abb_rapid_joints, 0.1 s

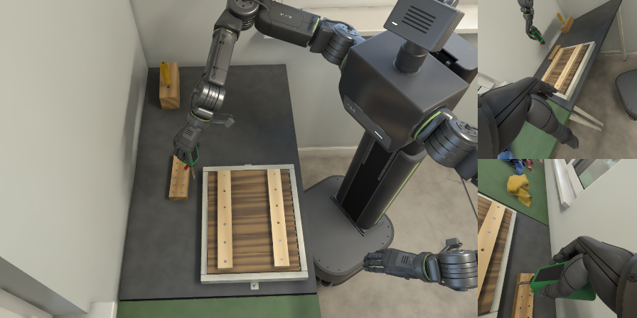R joints 112 49 -121 101 73 -43 34, 595 -217 1024, 8 -13 -99, 91 41 2, 37, tips 12 2 104, 19 51 107, 2 53 108, -12 53 104, -28 45 93. L joints 116 108 -113 128 109 -68 -43, 332 342 1018, 0 -1 -100, -50 87 -1, 81, tips 13 10 103, 18 -89 104, 3 -90 105, -11 -90 102, -24 -88 86. Torso joints 746. Base. Camera 808 406 1993, -29 -46 -84, -85 53 0
T_ROB_R: MoveAbsJ [112.2,49.4,-121.3,100.6,72.8,-43.4,34.3], vmax, fine, tool0;
T_ROB_R: g_MoveTo 37.1;
T_ROB_R: Set_thumb [12.3,2.2,104.2];
T_ROB_R: Set_index [19.5,51.1,107.4];
T_ROB_R: Set_middle [2.3,52.6,108.4];
T_ROB_R: Set_ring [-12.4,53.0,103.5];
T_ROB_R: Set_little [-27.9,44.8,92.9];
T_ROB_L: MoveAbsJ [115.6,108.4,-112.5,128.2,109.3,-67.6,-42.5], vmax, fine, tool0;
T_ROB_L: g_MoveTo 80.6;
T_ROB_L: Set_thumb [12.7,10.4,103.3];
T_ROB_L: Set_index [17.7,-89.1,104.2];
T_ROB_L: Set_middle [3.3,-89.5,105.2];
T_ROB_L: Set_ring [-10.5,-90.1,102.1];
T_ROB_L: Set_little [-23.7,-87.9,85.7];
Set_torso [746.1];
Set_base [0.0,0.0,0.0];

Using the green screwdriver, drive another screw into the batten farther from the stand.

T_ROB_R: MoveAbsJ [111.5,56.4,-123.4,96.8,78.0,-39.3,21.3], vmax, fine, tool0;
T_ROB_R: g_MoveTo 21.7;
T_ROB_R: Set_thumb [14.3,18.6,102.9];
T_ROB_R: Set_index [17.5,41.3,104.9];
T_ROB_R: Set_middle [2.8,45.9,106.2];
T_ROB_R: Set_ring [-11.1,45.1,100.8];
T_ROB_R: Set_little [-22.8,43.7,92.5];
T_ROB_L: MoveAbsJ [115.5,108.4,-112.6,128.2,109.3,-67.5,-42.6], vmax, fine, tool0;
Set_base [0.0,0.2,0.0];
